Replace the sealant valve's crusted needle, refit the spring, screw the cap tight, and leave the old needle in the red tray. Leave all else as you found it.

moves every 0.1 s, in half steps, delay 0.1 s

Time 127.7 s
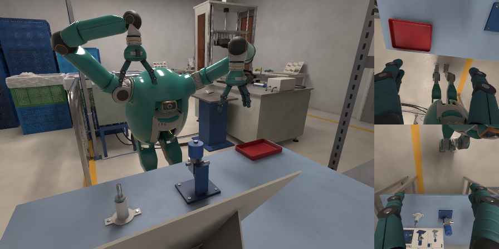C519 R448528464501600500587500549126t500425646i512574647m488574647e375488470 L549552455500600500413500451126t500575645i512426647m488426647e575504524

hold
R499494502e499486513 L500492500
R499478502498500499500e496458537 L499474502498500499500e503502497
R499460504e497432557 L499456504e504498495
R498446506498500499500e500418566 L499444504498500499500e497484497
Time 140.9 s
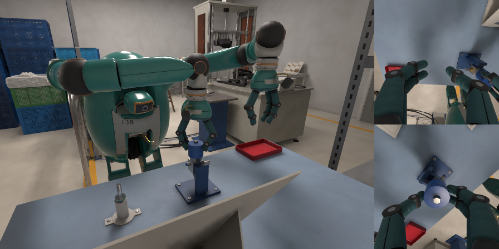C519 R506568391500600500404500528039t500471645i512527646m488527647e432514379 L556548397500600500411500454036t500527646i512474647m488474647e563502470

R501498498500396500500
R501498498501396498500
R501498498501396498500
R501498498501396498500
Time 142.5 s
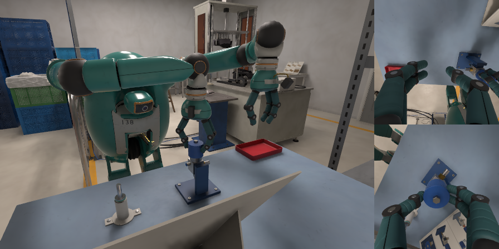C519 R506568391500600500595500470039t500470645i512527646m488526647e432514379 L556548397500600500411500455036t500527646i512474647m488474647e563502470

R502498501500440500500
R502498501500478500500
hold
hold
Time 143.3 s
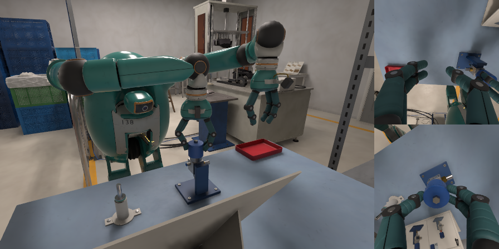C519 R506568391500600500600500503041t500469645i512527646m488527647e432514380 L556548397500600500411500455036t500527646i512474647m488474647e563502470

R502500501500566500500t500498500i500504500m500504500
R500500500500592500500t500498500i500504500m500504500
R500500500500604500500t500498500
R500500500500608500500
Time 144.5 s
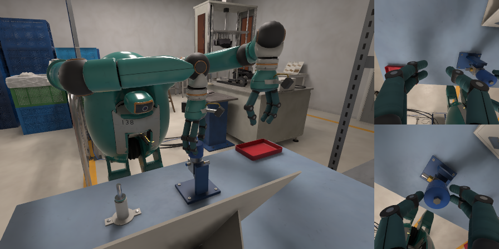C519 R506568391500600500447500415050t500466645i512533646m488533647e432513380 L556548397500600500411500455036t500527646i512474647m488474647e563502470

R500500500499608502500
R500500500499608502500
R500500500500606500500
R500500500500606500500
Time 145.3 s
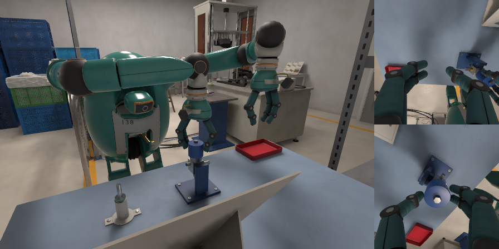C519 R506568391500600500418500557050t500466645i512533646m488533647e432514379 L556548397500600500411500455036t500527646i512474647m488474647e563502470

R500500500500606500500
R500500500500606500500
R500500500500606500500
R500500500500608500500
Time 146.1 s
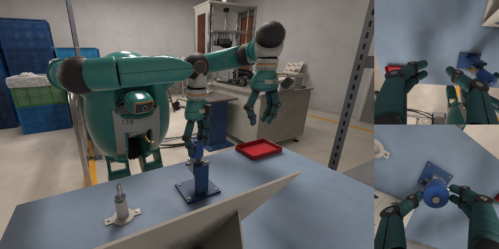C519 R506568391500600500560500580050t500466645i512533646m488533647e432512379 L556548397500600500411500455036t500527646i512474647m488474647e563502470

R500500500500562500500
R500500500500522500500
hold
hold
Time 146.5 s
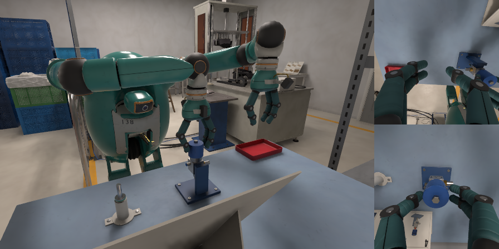C519 R506568391500600500586500551050t500466645i512533646m488533647e432513380 L556548397500600500411500455036t500527646i512474647m488474647e563502470

Rt500504500i500496500m500496500
Rt500505500i500495500m500495500
Rt500505500m500495500
Rt500499500i500495500m500495500
Ri500495500m500495500
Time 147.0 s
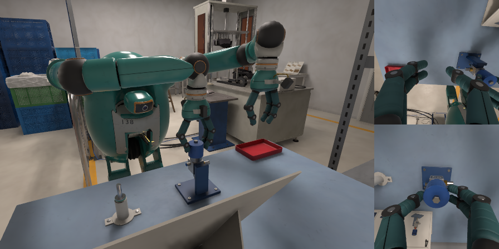C519 R506568391500600500586500552044t500468646i512529646m488529647e432513380 L556548397500600500411500455036t500527646i512474647m488474647e563502470

Ri500500501m500495500
Rt500502500i500499500m500499500
Rt500511498i500494499m500495499
Rt500520495i500487496m500488496
Rt500525492i500482494m500483494
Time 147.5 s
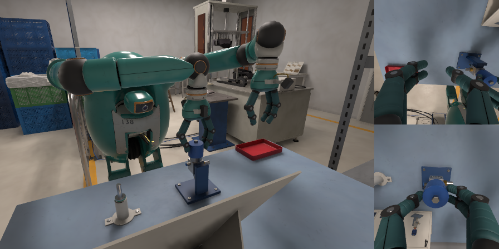C519 R506568391500600500586500552043t500467646i512527647m488526647e432513380 L556548397500600500411500455036t500527646i512474647m488474647e563502470

R500500500500492500500
R500498500500454500500t500524492i500482494m500482494
R500498500500414500500i500482495m500482495
R500498500500394500500
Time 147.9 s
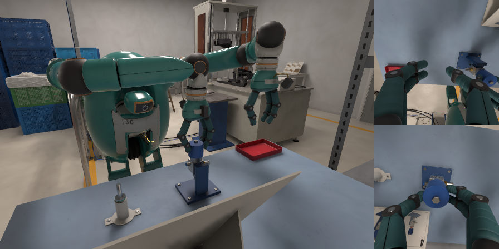C519 R506568391500600500577500564039t500470645i512526646m488525646e432513380 L556548397500600500411500455036t500527646i512474647m488474647e563502470

R500498500500390500500
R500498500500390500500
R500498500500390500500
R500498500500390500500
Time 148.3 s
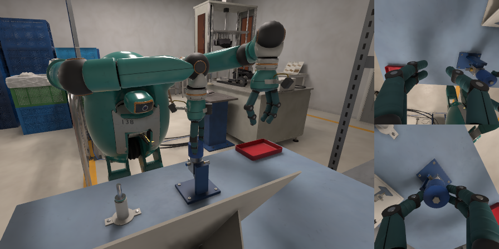C519 R506568391500600500507500600039t500470645i512526647m488526646e432513380 L556548397500600500411500455036t500527646i512474647m488474647e563502470

R501498498500390500500
R501500498500390500500
R501498498500390500500
R501498498500390500500
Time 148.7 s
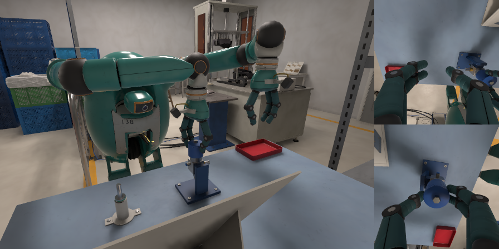C519 R506568392500600500431500573039t500470645i512527647m488526647e432513380 L556548397500600500411500455036t500527646i512474647m488474647e563502470

R501500498501390498500
R501498498500390497500
R503498500500390497500
R503500500500390500500
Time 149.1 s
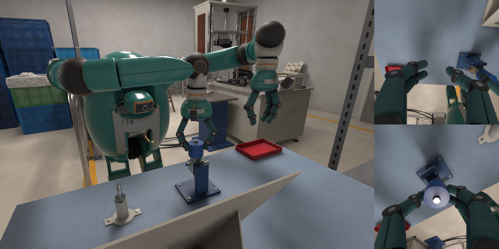C519 R506568391500600500400500499039t500470645i512527647m488526647e432513380 L556548397500600500411500455036t500527646i512474647m488474647e563502470

R503498500500390500500
R503498500501390498500
R503498500501390498500
R503498500501390498500
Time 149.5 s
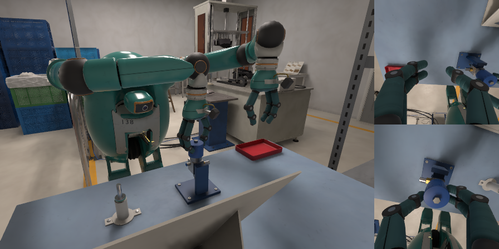C519 R506568391499600500434500425039t500470645i512527647m488526647e432513380 L556548397500600500411500455036t500527646i512474647m488474647e563502470

R503500500501388498500
R503500500501390498500
R503498500501390498500
R502498501501390498500
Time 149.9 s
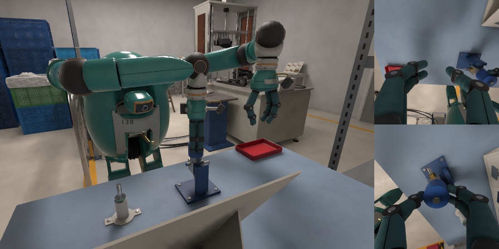C519 R506568391500600500511500401039t500470645i512527647m488526647e432513380 L556548397500600500411500455036t500527646i512474647m488474647e563502470

R502500501501390498500
R502500501500390500500
R502498501500390500500
R502498501502390501500
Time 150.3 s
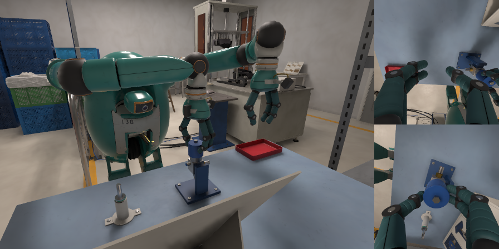C519 R506567391500600499580499440039t500470645i512526647m488526647e432513379 L556548397500600500411500455036t500527646i512474647m488474647e563502470

R502500501502398501500
R502500501500434500500
hold
hold
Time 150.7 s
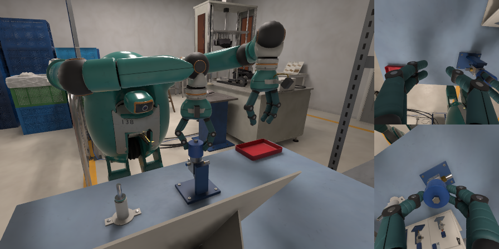C519 R506567391500600500600500505039t500470645i512526647m488526647e432513379 L556548397500600500411500455036t500527646i512474647m488474647e563502470

R502500501502500501500
hold
hold
R502500501500502500500t500517495i500486496m500486496
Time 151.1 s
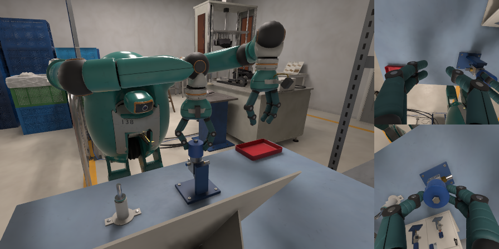C519 R506567391500600500600500507039t500470645i512526647m488526647e432513380 L556548397500600500411500455036t500527646i512474647m488474647e563502470

R502500501500506500500t500506499i500495499m500495499
R502500501499520502500t500499500i500501500m500501500
R502500501499536502500t500498500i500502500m500502500
R500500500500566500500t500498500i500504500m500504500
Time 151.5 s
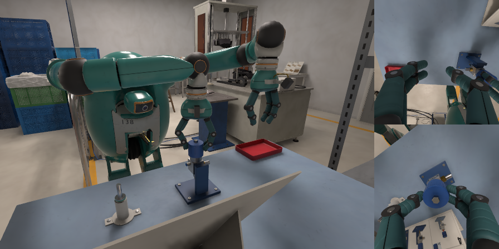C519 R506567391500600500600500496042t500468646i512527647m488527647e432513380 L556548397500600500411500454036t500527646i512474647m488474647e563502470

R500500500500594500500t500497500i500505500m500504500
R500500500500606500500
R500500500500606500500i500504500m500504500
R498500499500606500500t500501500
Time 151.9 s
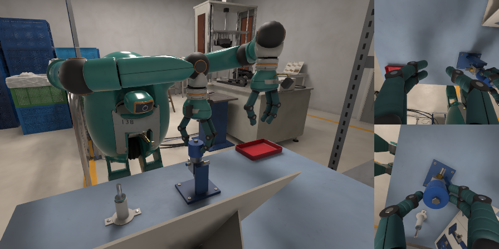C519 R506567391500600500575500433049t500465645i512531647m488531647e432513380 L556548397500600500411500455036t500527646i512474647m488474647e563502470

R498500499500606500500t500501500
R500500500500608500500e501506498
R500500500500608500500
R499500502500606500500
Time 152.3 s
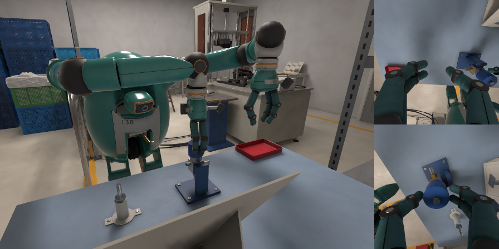C519 R506568391500600500504500400051t500465645i512533647m488533647e432513380 L556548397500600500411500455036t500527646i512474647m488474647e563502470

R500496500500606500500
R500500500500608500500
R500502500500608500500
R500500500499606502500
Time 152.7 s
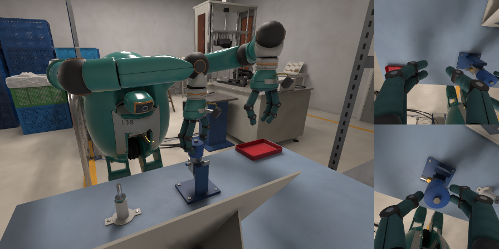C519 R506567391500600500430500428051t500465645i512533647m488533647e432513379 L556548397500600500411500455036t500527646i512474647m488474647e563502470

R500500500499606502500
R502500501500608500500
R500500500500608500500
R500500500500606500500
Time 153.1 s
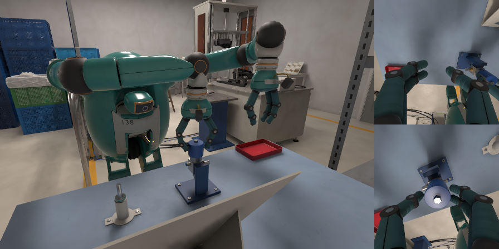C519 R506567392500600500400500501051t500465645i512533647m488533647e432513380 L556548397500600500411500454036t500527646i512474647m488474647e563502470

R500500500500606500500e500506500
R500500500500608500500
R500500500500606500500
R500500500500606500500
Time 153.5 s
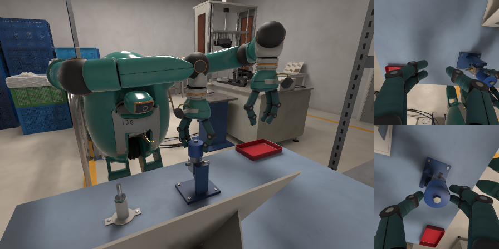C519 R506567391500600500432500573051t500465645i512533647m488533647e432513379 L556548397500600500411500455036t500527646i512474647m488474647e563502470

R500500500500606500500
R500500500500608500500
R500500500500608500500
R500500500500606500500
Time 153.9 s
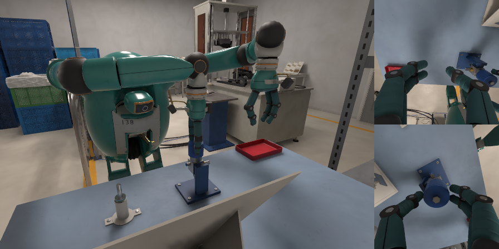C519 R506567391500600500505500600051t500465645i512533647m488533647e432513379 L556548397500600500411500455036t500527646i512474647m488474647e563502470

R500500500500606500500
R500500500502608501500
R500500500502600501500
R500500500500562500500
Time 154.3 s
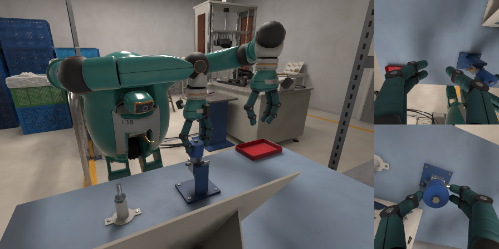C519 R506567391500600500576500566051t500465645i512533647m488533647e432512380 L556548397500600500411500455036t500527646i512474647m488474647e563502470

R500500500500522500500
hold
hold
Rt500504500i500496500m500496500
Rt500505500i500495500m500495500
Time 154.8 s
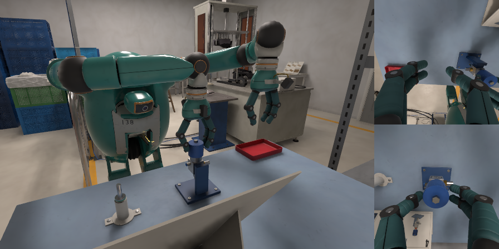C519 R506567391500600500586500551051t500465645i512533647m488533647e432512380 L556548397500600500411500455036t500527646i512474647m488474647e563502470

Rt500505500i500495500m500495500
Rt500499500i500495500m500495500
Rt500499500i500495500m500495500
Ri500498500m500494500
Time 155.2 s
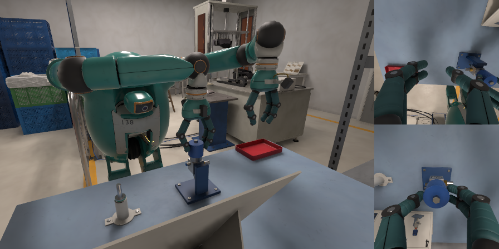C519 R506567391500600500586500551044t500467646i512528647m488528647e432512380 L556548397500600500411500455036t500527646i512474647m488474647e563502470

Rt500510498i500495499m500495499
Rt500520495i500489497m500490497
R498500499500492500500t500526492i500484495m500484495
R500500500500454500500i500484495m500483494
R502498501500414500500t500524492i500482494m500481494
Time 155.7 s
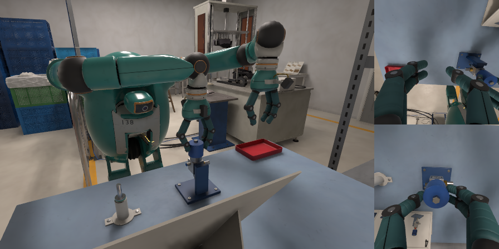C519 R506567391500600500585500553040t500470645i512527647m488526647e432512379 L556548397500600500411500455036t500527646i512474647m488474647e563502470

R502498501500394500500
R500498500500390500500m500482494
R500498500500388500500i500482495
R500498500500390500500
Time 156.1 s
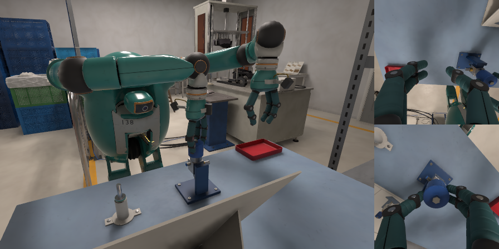C519 R506567391500600500528500596039t500470645i512526646m488526647e432512380 L556548397500600500411500455036t500527646i512474647m488474647e563502470

R500498500501390498500
R501498498501390498500
R501498498500390500500
R500498500498390499500
